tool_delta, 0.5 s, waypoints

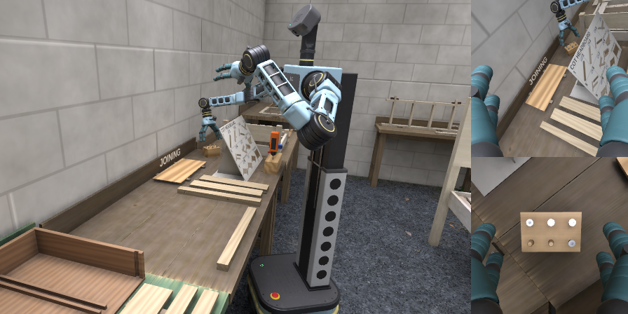R -131 487 1862, 21 94 -27, -80 0 -60, 110, tips 19 -63 131, 19 63 131, -19 63 131, -19 -63 131. L -6 85 1226, -33 40 86, 92 32 21, 112, tips 19 66 131, 19 -66 131, -19 -66 131, -19 66 131. Base. Camera 1376, 1 31 95, 100 -4 0

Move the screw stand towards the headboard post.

R485501572500500500501t500500500i500500500m500500500r500500500 L500500500500500500500 B500500500
